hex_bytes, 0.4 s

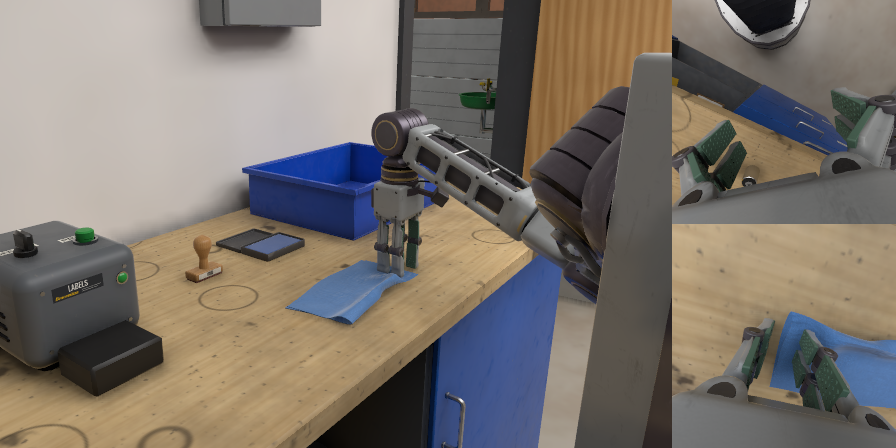R 113 392 983, 2 100 2, -61 3 -79, 36. L -211 279 130, 0 100 0, 14 0 -99, 112. Camera 413, 0 31 95, 100 0 0

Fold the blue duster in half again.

82D7C08158068119F6AD38028057FF800800800000
